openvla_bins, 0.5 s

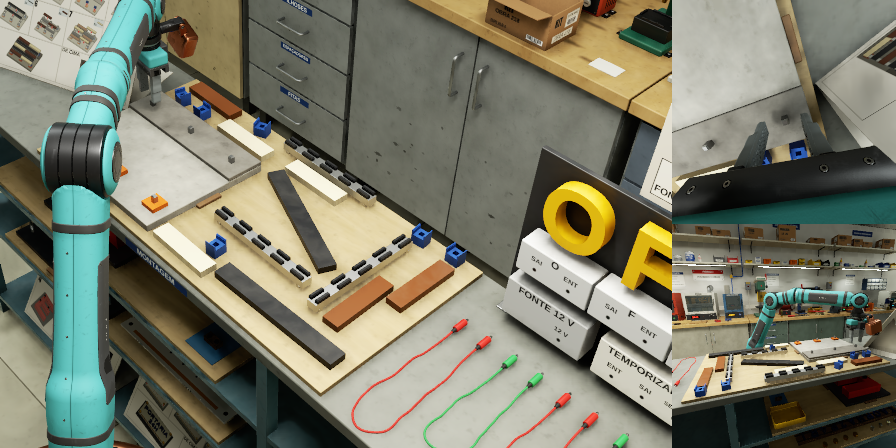R -421 -300 2092, -6 75 66, -61 -55 58, 46. Camera 2119, 5 -75 -66

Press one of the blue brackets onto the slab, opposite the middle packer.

164 109 159 128 137 136 107
